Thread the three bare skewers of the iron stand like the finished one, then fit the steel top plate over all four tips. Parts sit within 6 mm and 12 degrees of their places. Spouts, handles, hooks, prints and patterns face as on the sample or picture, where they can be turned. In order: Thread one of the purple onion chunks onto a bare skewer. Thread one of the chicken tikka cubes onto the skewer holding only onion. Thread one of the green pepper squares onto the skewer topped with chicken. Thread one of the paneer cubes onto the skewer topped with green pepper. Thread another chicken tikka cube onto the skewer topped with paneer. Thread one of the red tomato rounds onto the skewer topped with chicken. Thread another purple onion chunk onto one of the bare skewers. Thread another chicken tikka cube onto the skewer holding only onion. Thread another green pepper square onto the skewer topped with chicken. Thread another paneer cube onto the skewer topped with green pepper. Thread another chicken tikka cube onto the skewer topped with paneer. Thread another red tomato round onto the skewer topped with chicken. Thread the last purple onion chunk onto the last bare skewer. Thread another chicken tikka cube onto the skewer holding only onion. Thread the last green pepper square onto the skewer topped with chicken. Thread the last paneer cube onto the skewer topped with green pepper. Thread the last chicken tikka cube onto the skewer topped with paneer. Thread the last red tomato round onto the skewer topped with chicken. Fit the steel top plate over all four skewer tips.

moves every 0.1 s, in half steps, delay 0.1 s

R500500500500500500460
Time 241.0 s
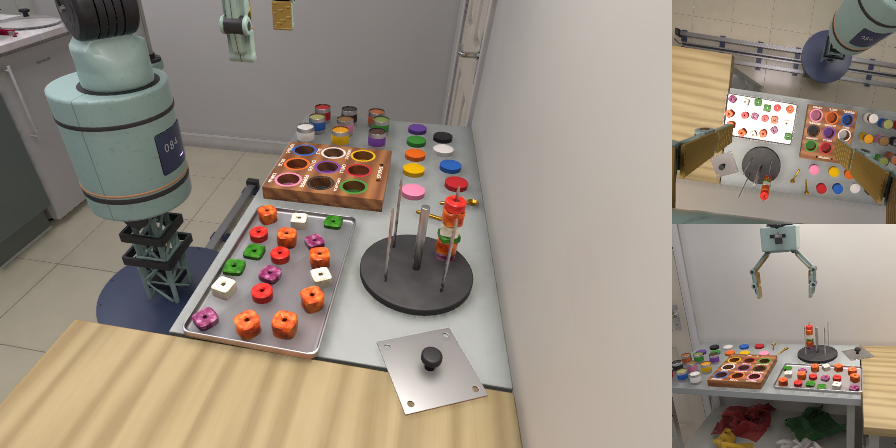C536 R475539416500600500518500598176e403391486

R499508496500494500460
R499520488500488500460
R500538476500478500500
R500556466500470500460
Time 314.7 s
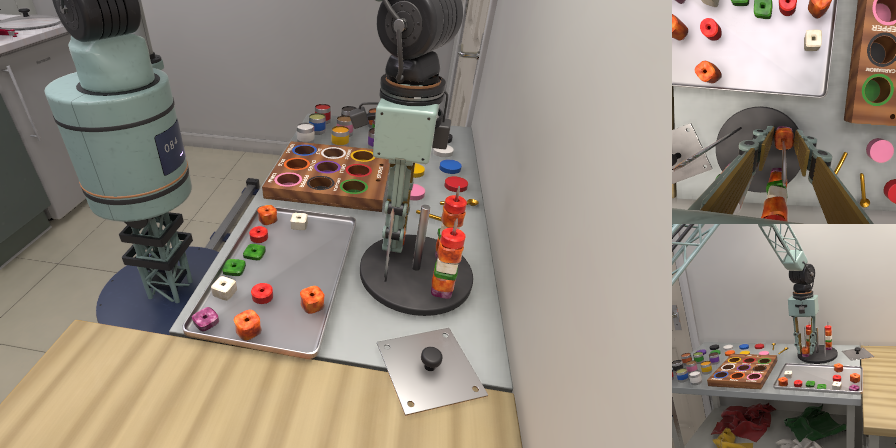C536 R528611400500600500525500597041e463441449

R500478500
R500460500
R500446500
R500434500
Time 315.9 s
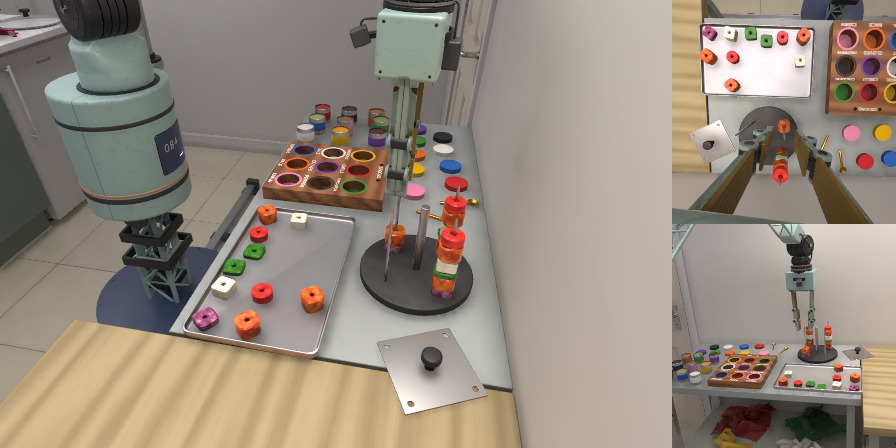C536 R525582400500600500536500593041e450425457

R436506499500538500500
R429512496500538500500
R429514496501538502500
R430518498501538502500
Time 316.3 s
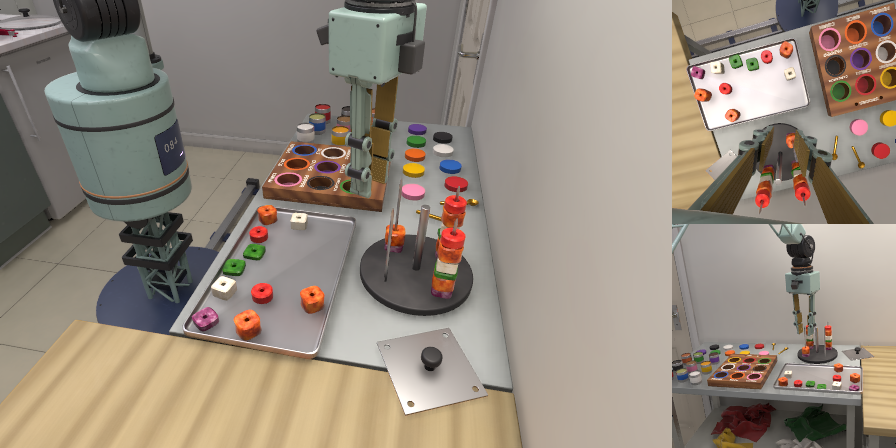C536 R513583399501600499558500581041e444421456

R430518498501538502500
R430518498501538502500
R430520498500538503500
R430522498500538503500
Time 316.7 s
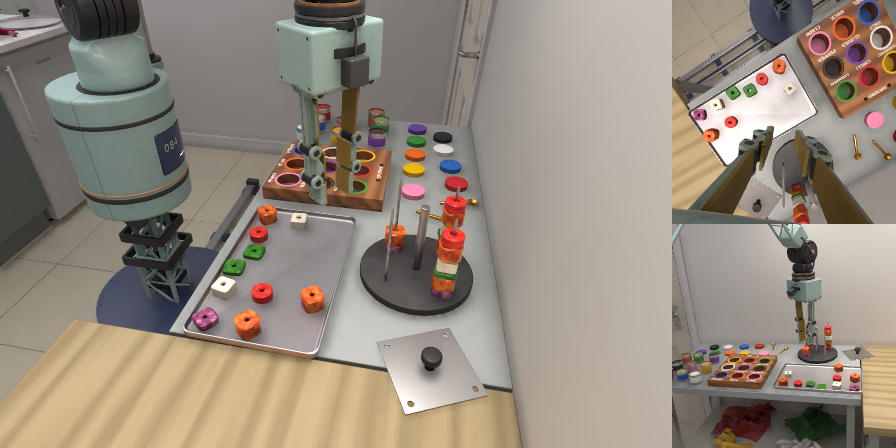C536 R498587399501600500579499561041e437417454

R432524496500538503500
R433528495501538502500
R434530497502538503500
R436532499501536502500
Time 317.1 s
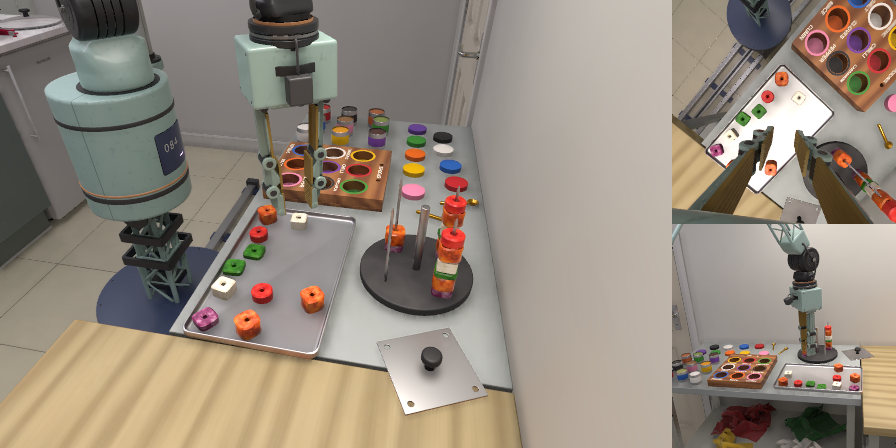C536 R483593398501600500593499536041e432416451

R440536498500536503500
R446538499500538503500
R457540498500538503500
R470536499500538503500
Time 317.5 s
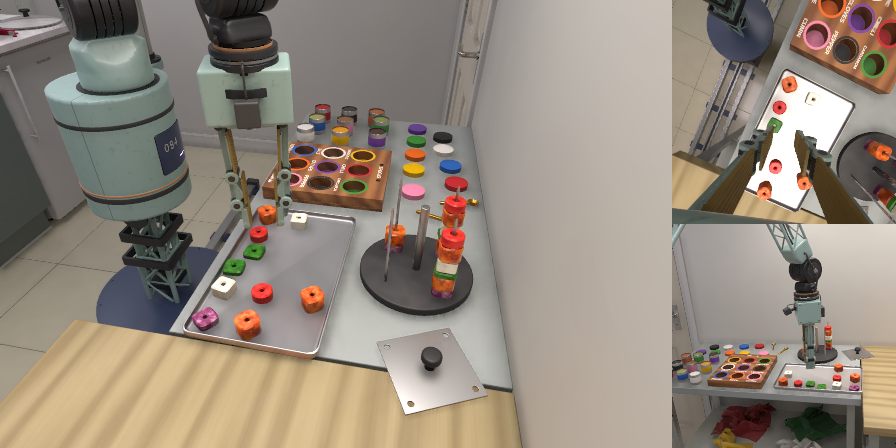C536 R470600397501600500600499508041e428417446

R484530499500536503500
R493522500501530502500
R497514500500522500500
R497508500498514501500
